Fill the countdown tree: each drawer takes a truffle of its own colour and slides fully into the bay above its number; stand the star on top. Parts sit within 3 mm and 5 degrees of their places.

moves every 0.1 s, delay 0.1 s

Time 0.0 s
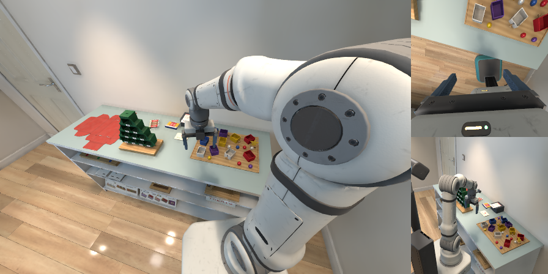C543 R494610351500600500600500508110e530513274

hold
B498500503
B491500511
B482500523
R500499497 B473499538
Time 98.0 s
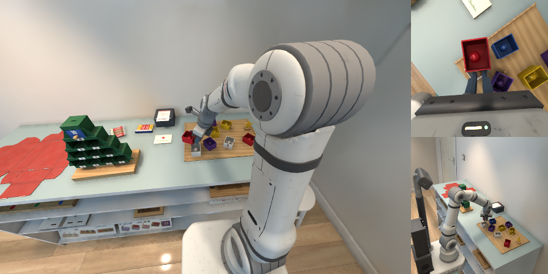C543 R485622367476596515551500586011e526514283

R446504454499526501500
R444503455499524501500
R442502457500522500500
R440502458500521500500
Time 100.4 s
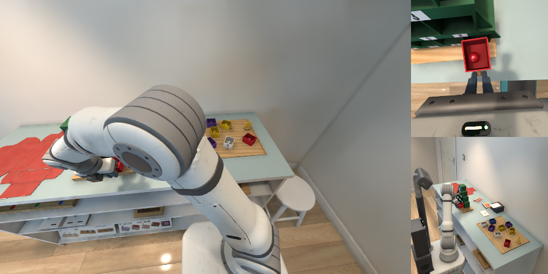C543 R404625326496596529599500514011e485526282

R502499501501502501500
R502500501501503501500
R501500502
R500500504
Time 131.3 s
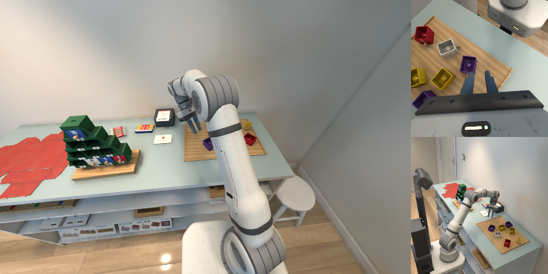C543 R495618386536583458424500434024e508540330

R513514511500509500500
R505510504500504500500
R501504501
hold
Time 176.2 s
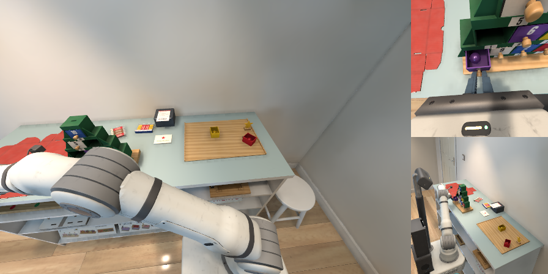C543 R362625330493582557599499513011e454553281

R497500519
R498499510
R499499504
hold
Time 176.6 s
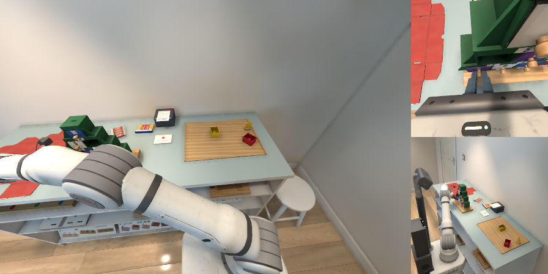C543 R361625337493582557599499513011e453555284

hold
R501500500500500501513
hold
hold
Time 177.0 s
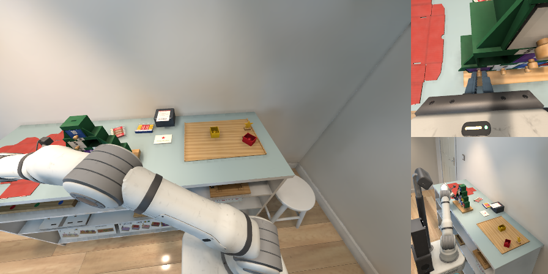C543 R361625337493582557599500513012e454554284

R499499500
hold
hold
R501500499
R502498494
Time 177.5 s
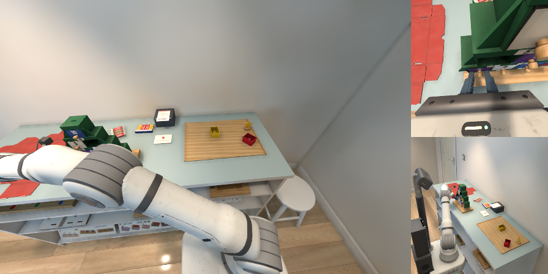C543 R361625337493582557599500513024e454554284

R504495488500499500500
R514488482500495500500
R527482482500490500500
R544474488499483500500
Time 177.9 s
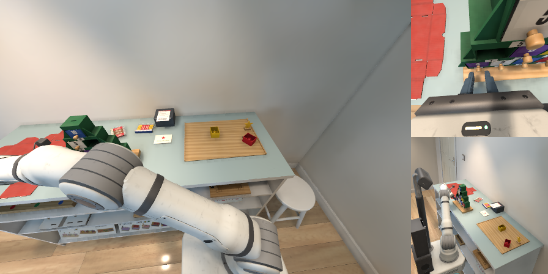C543 R365623332490582556599500517024e461545281

R556471497499477499500
R564469505499473499500
R566469509499472499500
R564473513498472499500
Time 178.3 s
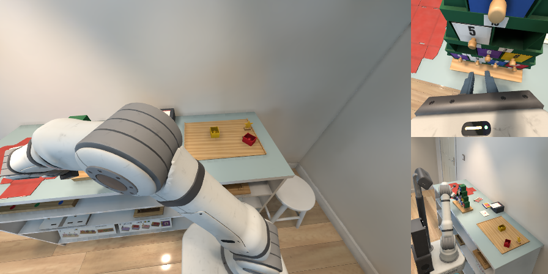C543 R387611331473582550588500548024e489523279

R561476516498473499500
R554482517499475499500
R546487517499477499500
R542492517499478498500
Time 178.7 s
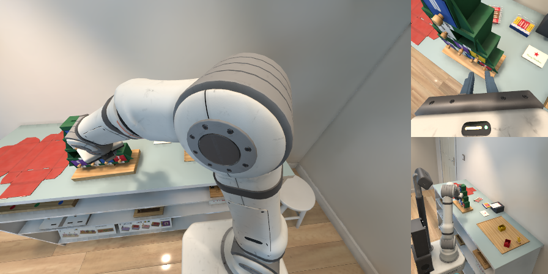C543 R410602337458583536565500576024e513515277

R540495519499477498500
R539497520500477499500
R538499522500477499500
R539502526500475499500
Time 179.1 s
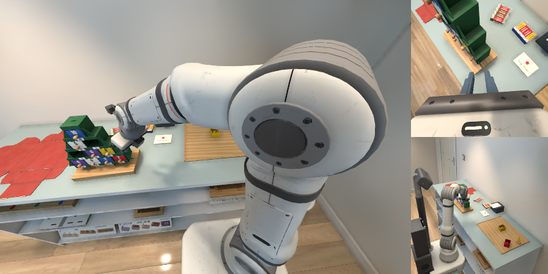C543 R427600345450584521540500592024e522514277

R542505531500472500500
R544509536500470500500
R546514541501467499500
R548517545501466498500
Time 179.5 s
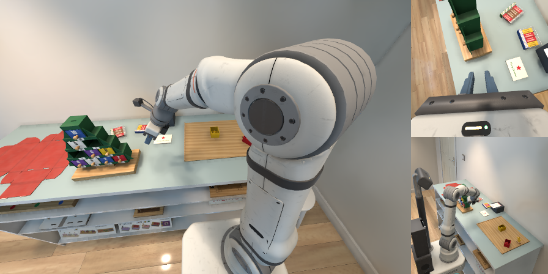C543 R444602358447585501502501600024e521515288

R551518547501465499500
R552517547501466499500
R553516546501466498500
R553514546501466498500
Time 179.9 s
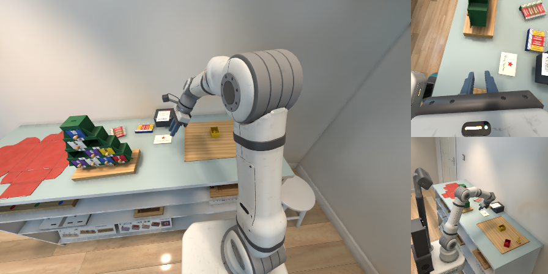C543 R465609376453585477456500590024e520524311

R553513546501467498500
R554512546501468499500
R555511546502468498500
R555511546502468498500
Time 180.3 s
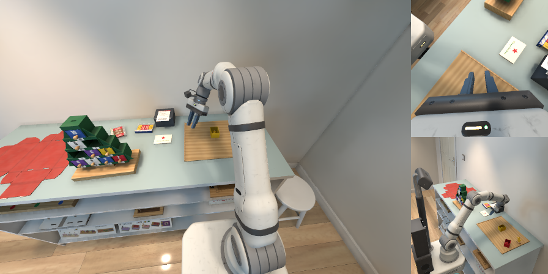C543 R486614394468586460421500562024e522538332

R553511544502469498500
R549512541501472499500
R541513534501477499500
R529514524501483499500
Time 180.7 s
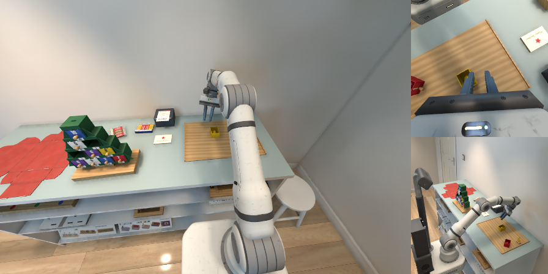C543 R507618411487587452403500526024e525556349

R515513513501490499500
R505510505
R501506501501499499500
hold
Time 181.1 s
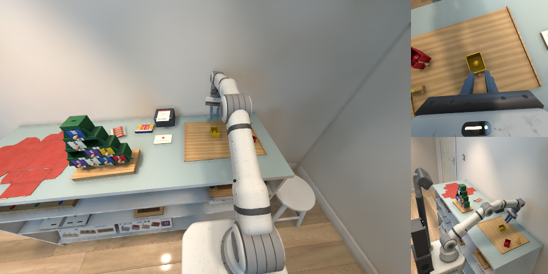C543 R513623416493587451401500514024e526561352

hold
hold
hold
R500504502
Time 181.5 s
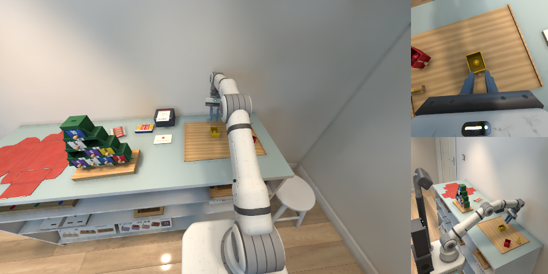C543 R513623416494587452401501514024e526561352

R500510504
R500523505500499500500
R500533504
R500537501
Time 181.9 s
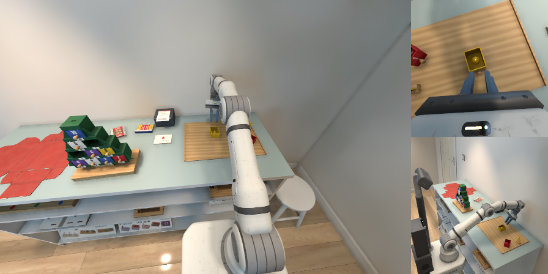C543 R513631417494587452401500513024e525565354

R501531499
R502519497
R504508497
R507501497
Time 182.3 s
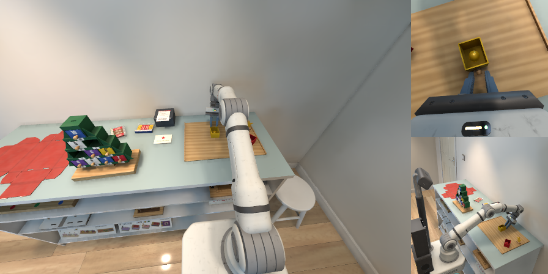C543 R514640417494587452401501513024e526566355

R509500497
R506500498
hold
hold
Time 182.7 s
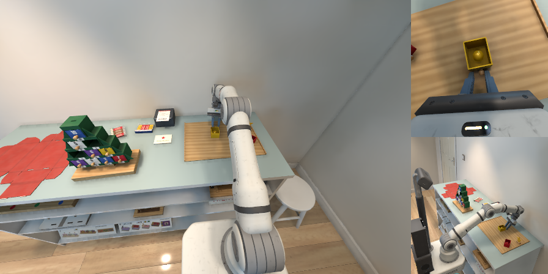C543 R516640416494587452401501513024e527565354

R500499500500500500476
hold
hold
R500500499
hold
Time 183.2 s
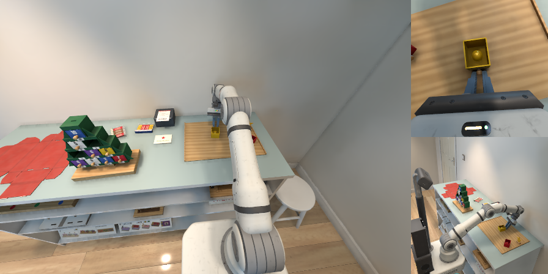C543 R516640416494587452401500513011e527565354

hold
R500500500
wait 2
R500495500
R499489499
R496479496500503500500
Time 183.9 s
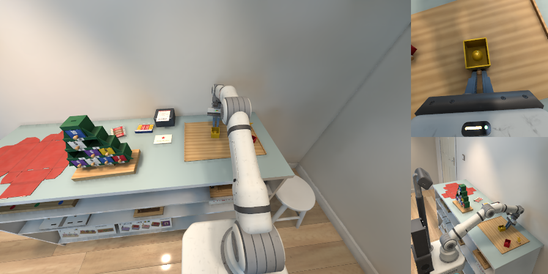C543 R516639416494587452401501513011e527564354

R492472491500506500500
R482469481500513500500
R471471470500521500500
R461476460500528500500
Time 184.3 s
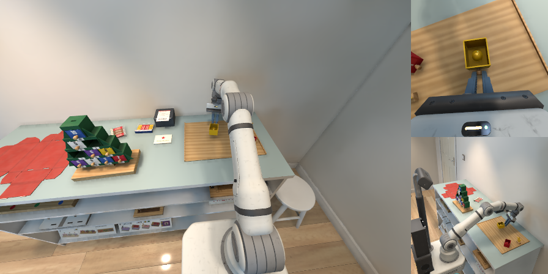C543 R511629411488588453403501525011e526552346

R456480455500531501500
R454484452500533501500
R453486452500534500500
R454487451499535500500
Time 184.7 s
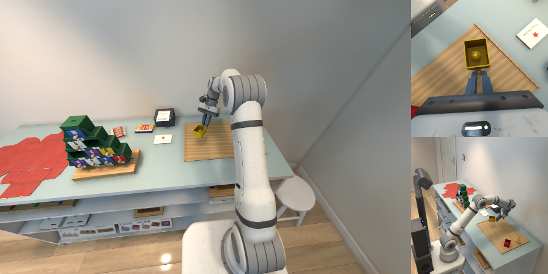C543 R494622393469588463423500564011e524533326

R453487452499534501500
R453487451500534501500
R453487451500534500500
R454487451499534500500
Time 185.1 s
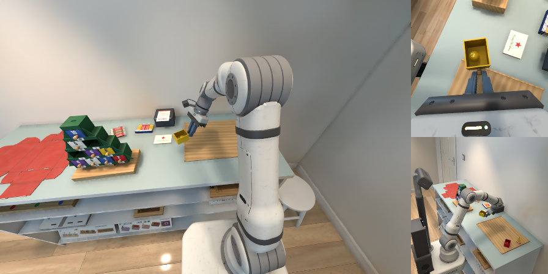C543 R475617374456588481461500592011e523520302

R454487451499534500500
R454487452500534500500
R454487452500533500500
R458489459500530500500
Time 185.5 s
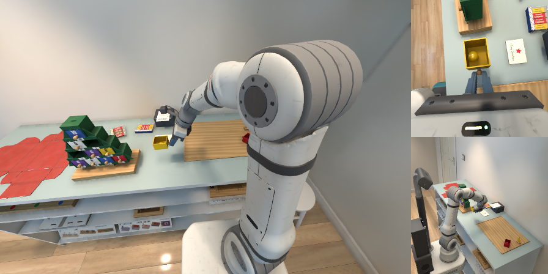C543 R456611355452588504507500600011e525514280

R462490466500526500500
R465491471500524500500
R466492473499523501500
R466492475499522501500
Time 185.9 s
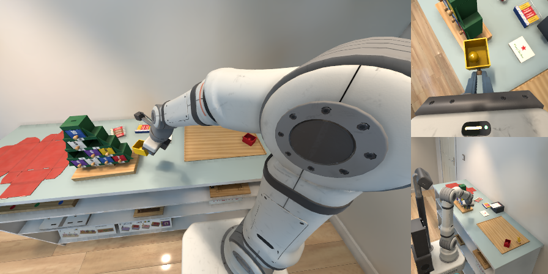C543 R441608341457588521542499591011e527513272

R466492476500522500500
R464491476500523500500
R462490476500524501500
R459490476500526501500
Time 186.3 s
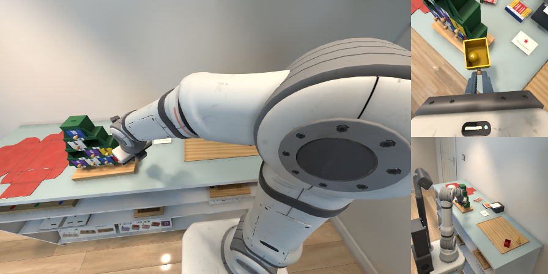C543 R427604331465588533567500574011e521513273

R452490474500529500500
R446489473500532500500
R446490477500531501500
R453491484500527501500
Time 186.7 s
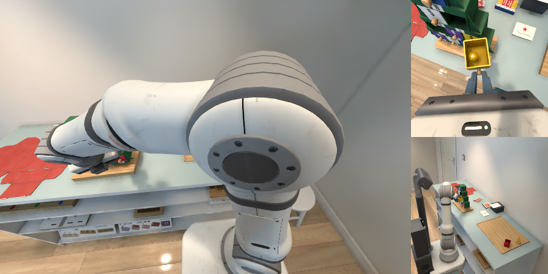C543 R407600321481588544591499541011e501518274

R463493495500521501500
R472496504500515500500
R483499513500508500500
R491500516
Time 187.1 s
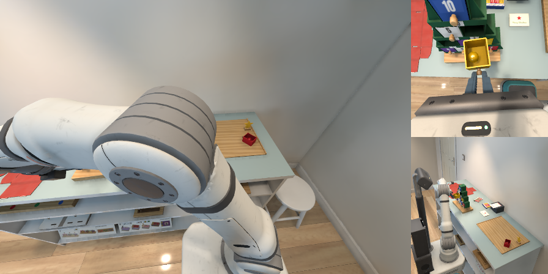C543 R393598319493588548599499515011e486525275

R497500513500501501500
R499500506
hold
hold
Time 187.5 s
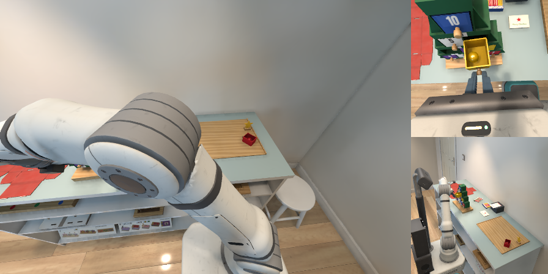C543 R391598324493588548599500514011e484526277

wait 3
R500499501
R500499501501501500500
R500499501501502500500
R499500501502503500500
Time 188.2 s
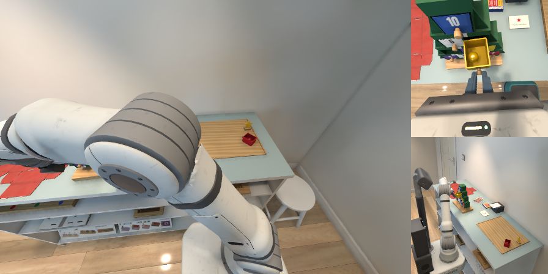C543 R391598324494587548599500513011e484526277

R499500502
R499500504501501499500
R500499505
R500499505
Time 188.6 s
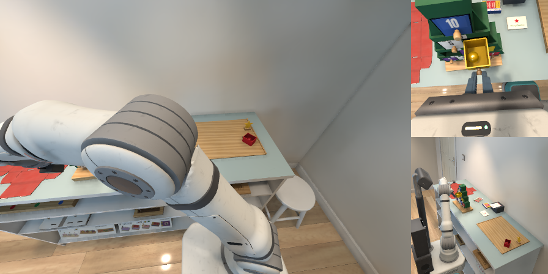C543 R391598325495587550599499510011e483527277

R500500503
hold
hold
hold
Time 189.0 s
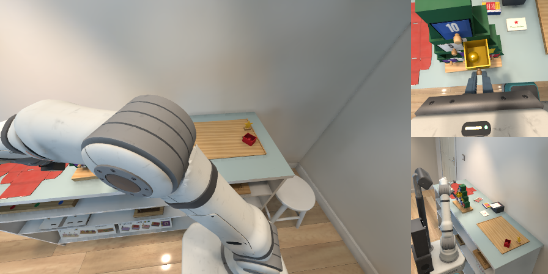C543 R391598326496587550599499510011e483527277

R499500503
R499500508
R498501517
R497501524
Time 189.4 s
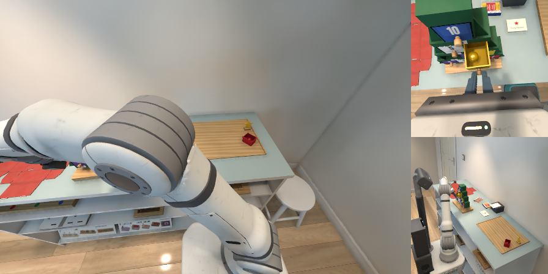C543 R391598329496587550599499510011e482528279

R495500527
R496499526500501501500
R497499518
R499500511
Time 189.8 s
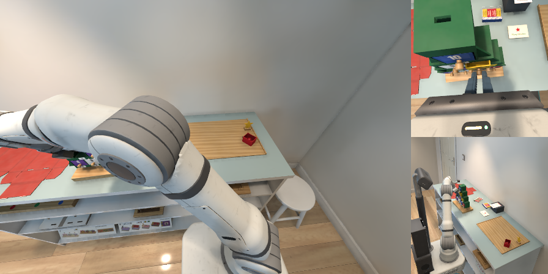C543 R389598339496587550600500509011e479530283

R499499504
hold
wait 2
R500500501500499500513
hold
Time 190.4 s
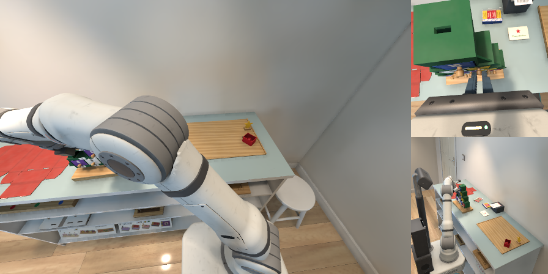C543 R389598340496587550600500510011e479530283

hold
hold
hold
hold
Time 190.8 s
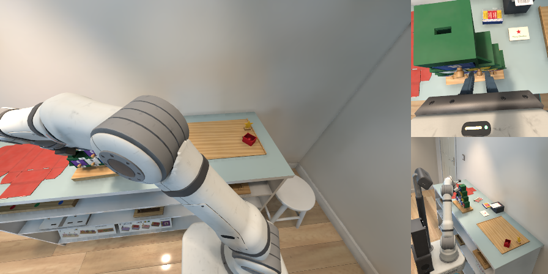C543 R389598340495587550599500510024e479530283

R501499496
R502498490
R508498485500503500500
R519498484501507500500
R535500491501514500500
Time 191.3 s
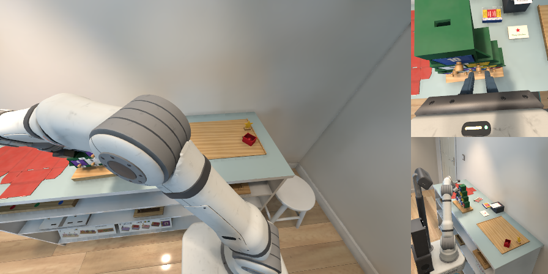C543 R391598336496587550600500508024e482528281

R552503503501521500500
R562506515500526500500
R566508523500528499500
R567508526500529499500
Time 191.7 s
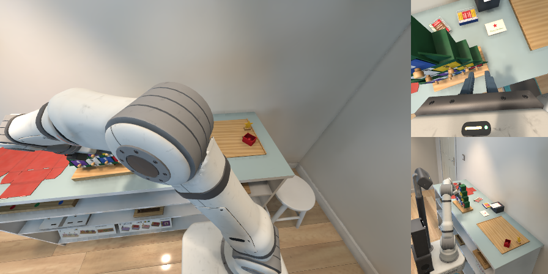C543 R411599338511586550598500479024e492523281

R567509527501529499500
R567508528501530499500
R567508528501530499500
R567508529500531499500
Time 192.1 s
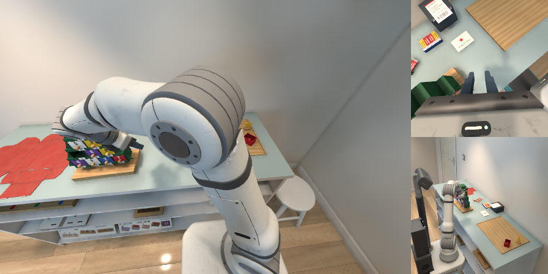C543 R438603349530585542582500442024e500520285

R567509528500531499500
R566509529500532499500
R566508528501532499500
R566508528501532499500
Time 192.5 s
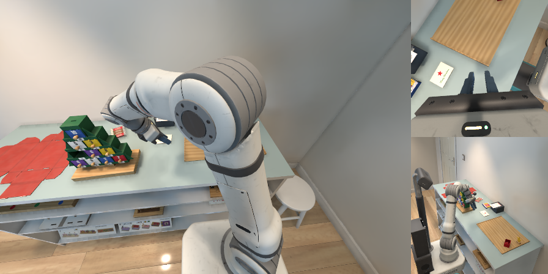C543 R465606360545585526550500413024e505520291

R566508528501532498500
R566509529500532498500
R566509529500531499500
R567508529500529499500
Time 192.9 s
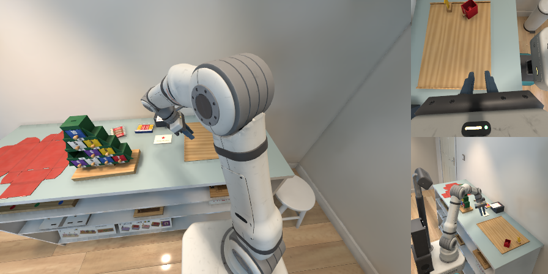C543 R491610371554584504508500400024e511521301

R567508529500528499500
R567508529500527499500
R567509529500526499500
R568509529500525499500
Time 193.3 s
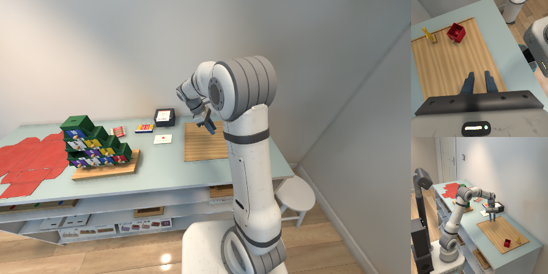C543 R518613382551584483469500405024e518525313

R567510530500524498500
R565511529500523498500
R560512526500521499500
R548514520500517499500
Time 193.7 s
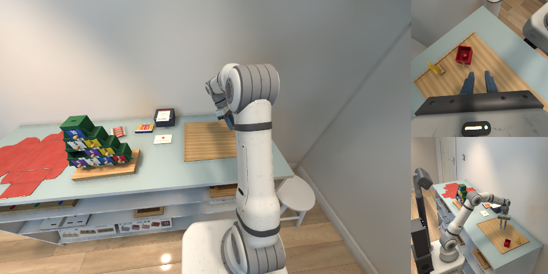C543 R544617393544583466440500420024e529534328

R532515514500511499500
R516513508500505499500
R506508503500502500500
hold
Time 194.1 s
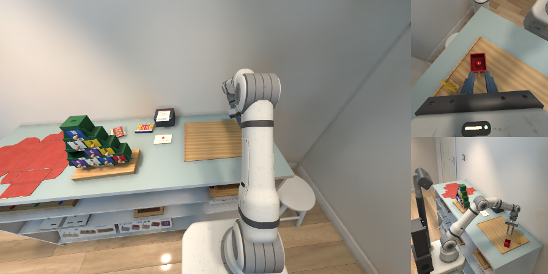C543 R556622398540583460429500430024e533539334

hold
hold
R500500500
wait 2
R500504500
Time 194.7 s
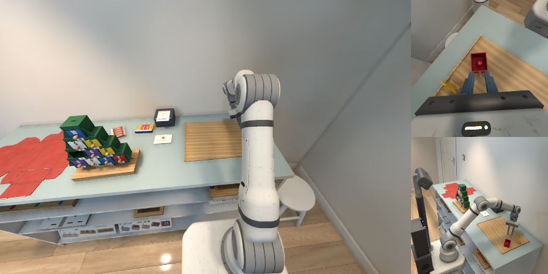C543 R556623398539583460429500430024e533539335

R500510500
R501523500
R501533500
R501537499
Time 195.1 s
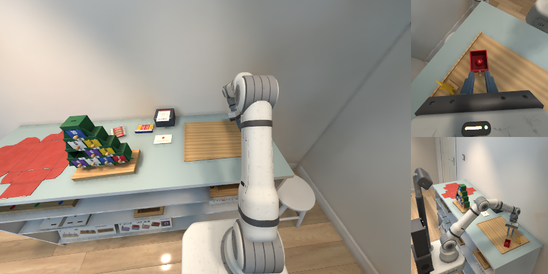C543 R556631398539583460429500430024e533542337

R501531499
R502518498
R502508499
hold
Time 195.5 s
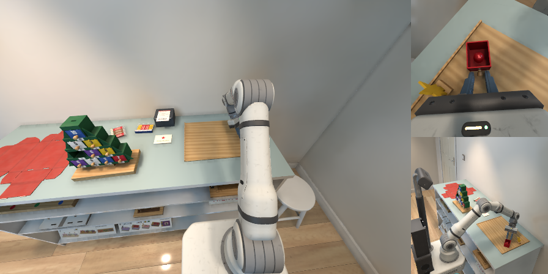C543 R557640397539583460429500430024e534544340

hold
R500500500500500500476
hold
hold
hold
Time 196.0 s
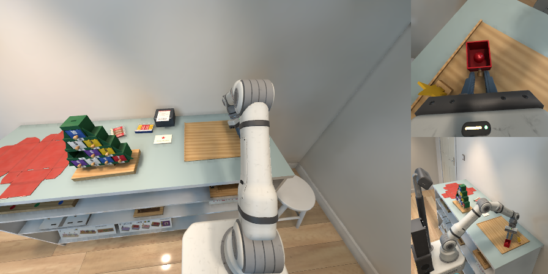C543 R557640397539583460429500430013e534545340

hold
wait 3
R499494499
R499488499500499500500
R494479496501497500500
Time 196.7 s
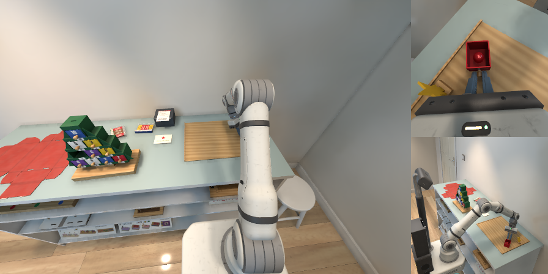C543 R557639397539583460429500430011e534544339

R487474492500495500500
R473473484500490500500
R459477476500484500500
R447482469500479500500
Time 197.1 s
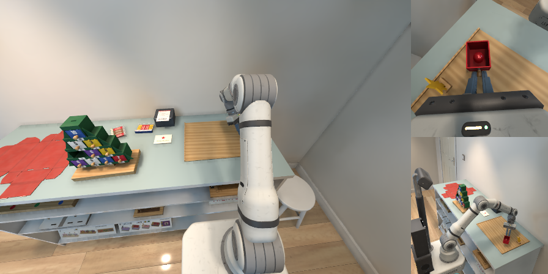C543 R549629393543583465437500423011e528535329

R441486466500476500500
R438490464499475500500
R437492464499475500500
R438494463500475500500
